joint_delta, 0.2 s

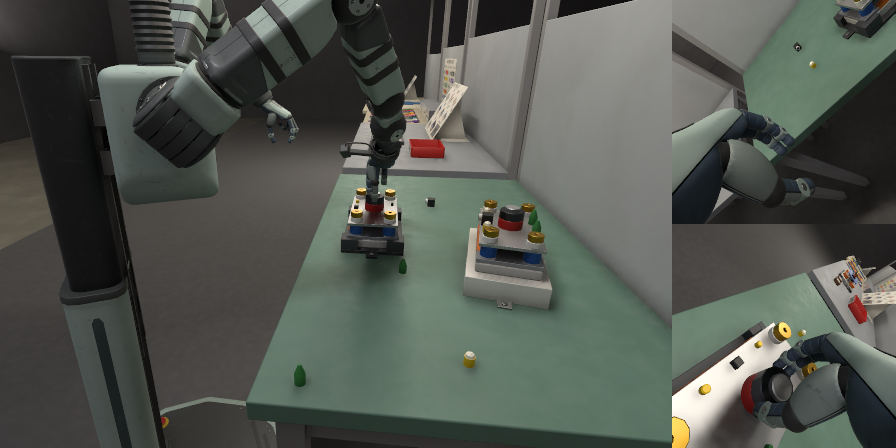R joints 133 14 26 108 -5 -12 -62, 478 -31 950, -1 0 -100, 37 93 0, 36, tips 13 15 104, 20 63 105, 6 65 105, -8 36 47. L joints 163 16 -55 127 -43 -14 -59, 374 389 1015, 0 -1 -100, -94 34 -1, 37, tips 12 -15 105, 20 -64 105, 5 -64 105, -8 -34 55. Torso joints 723. Base. Camera 53 -863 1248, 34 86 -37, 93 -37 1

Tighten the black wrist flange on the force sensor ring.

R501501499502503504504485t506521495i499490498m499486496r500500500 L500500500500500500500500t500500500i500500500m500500500r500500499 B500500500
